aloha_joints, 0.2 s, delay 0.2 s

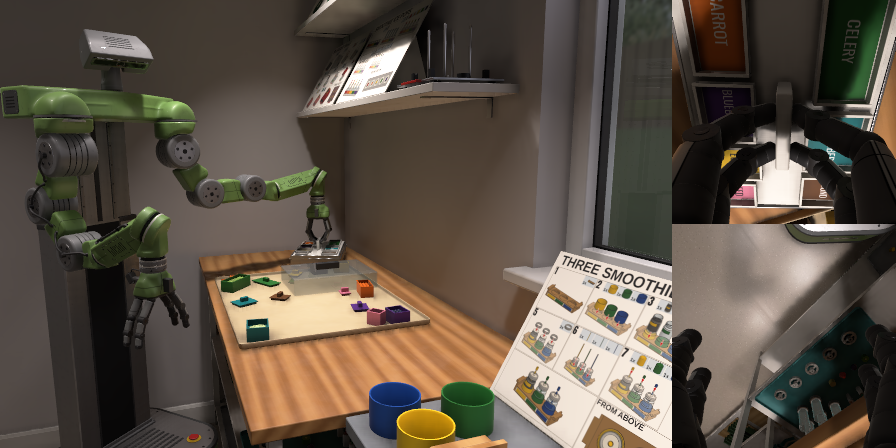R joints 6 -36 71 79 118 150 22, 399 -230 37, 0 0 -100, 0 100 0, 126, tips 18 -74 147, 18 74 147, -18 74 147, -18 -74 147. L joints 67 32 48 20 138 122 -87, 307 725 81, 1 2 -100, 93 36 2, 6, tips 19 10 146, 18 -11 146, -18 -12 145, -18 10 146. Torso joints 627. Base. Camera 1322 -1078 480, -45 88 -16, 89 46 -1
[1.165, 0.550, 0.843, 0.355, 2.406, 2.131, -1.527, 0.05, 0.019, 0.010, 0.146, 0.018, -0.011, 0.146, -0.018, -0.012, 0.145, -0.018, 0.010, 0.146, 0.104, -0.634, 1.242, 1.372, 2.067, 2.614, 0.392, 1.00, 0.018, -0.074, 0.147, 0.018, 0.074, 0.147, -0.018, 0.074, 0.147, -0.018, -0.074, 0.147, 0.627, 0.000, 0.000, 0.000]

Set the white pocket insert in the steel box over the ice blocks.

[1.163, 0.594, 0.765, 0.343, 2.427, 2.093, -1.504, 0.00, 0.019, -0.009, 0.135, 0.018, 0.017, 0.129, -0.018, 0.016, 0.130, -0.018, -0.019, 0.129, 0.105, -0.634, 1.241, 1.373, 2.068, 2.613, 0.391, 1.00, 0.018, -0.074, 0.147, 0.018, 0.074, 0.147, -0.018, 0.074, 0.147, -0.018, -0.074, 0.147, 0.627, 0.000, 0.000, 0.000]
